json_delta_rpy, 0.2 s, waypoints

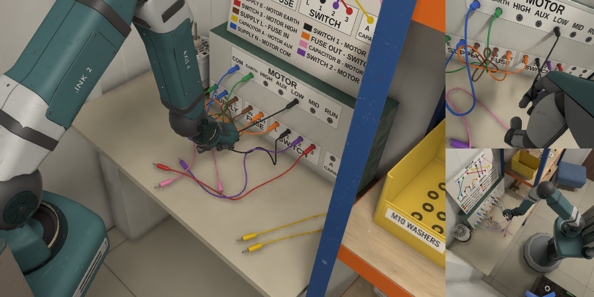R 543 -151 905, 21 31 -93, 63 -77 -12, 9, tips 18 31 107, 17 67 108, 6 43 74. Base. Camera -258 -393 1717, 69 19 -70, 27 -96 1

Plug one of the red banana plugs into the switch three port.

{"arm": {"position": {"x": -15.1, "y": 89.3, "z": -40.0}, "rotation": {"roll": -10.9, "pitch": 3.0, "yaw": 24.4}, "grip": 0.07, "thumb": {"thumb_x": 0.0, "thumb_y": -0.1, "thumb_z": 0.0}, "index": {"index_x": 0.6, "index_y": -6.3, "index_z": -1.3}, "middle": {"middle_x": -0.1, "middle_y": 0.2, "middle_z": -0.6}}, "base": {"forward": -0.1, "left": 0.0, "turn_left": 0.0}}
